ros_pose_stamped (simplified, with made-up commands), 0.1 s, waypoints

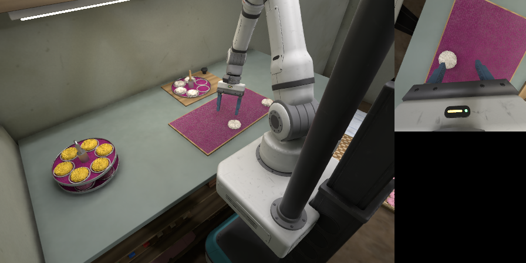R 393 -68 873, -19 33 -92, 85 53 1, 72. Base. Camera -183 499 1469, 61 -42 -67, -60 -80 -4
pose: {position: {x: 0.3930, y: -0.0684, z: 0.8729}, orientation: {x: -0.475, y: -0.858, z: -0.099, w: 0.168}}
gripper: {position: 0.0724}
base: {forward: 0.0000, left: 0.0000, turn_left: 0.000}

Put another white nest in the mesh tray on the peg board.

pose: {position: {x: 0.3673, y: -0.0710, z: 0.8710}, orientation: {x: -0.464, y: -0.865, z: -0.093, w: 0.167}}
base: {forward: -0.0003, left: 0.0000, turn_left: 0.000}
